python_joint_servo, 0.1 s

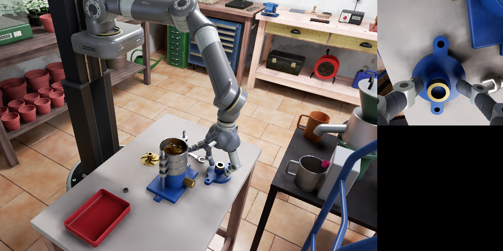R joints -4 83 -55 60 43 76 131, 718 -249 42, 0 0 -100, -94 34 0, 48, tips 0 -37 176, 30 125 157, 0 34 178, -30 123 159. Torso joints 881. Camera 889 -948 713, -32 75 -58, 90 42 5
arm.servo_j([-0.070, 1.444, -0.958, 1.046, 0.744, 1.330, 2.285])
arm.gripper.move(0.048)
arm.move_thumb(0.000, -0.037, 0.176)
arm.move_index(0.030, 0.125, 0.157)
arm.move_middle(0.000, 0.034, 0.178)
arm.move_ring(-0.030, 0.123, 0.159)
torso.move(0.881)

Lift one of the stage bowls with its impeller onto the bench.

arm.servo_j([-0.079, 1.409, -0.965, 1.069, 0.721, 1.351, 2.273])
arm.move_middle(0.000, 0.035, 0.178)
arm.move_ring(-0.030, 0.125, 0.157)
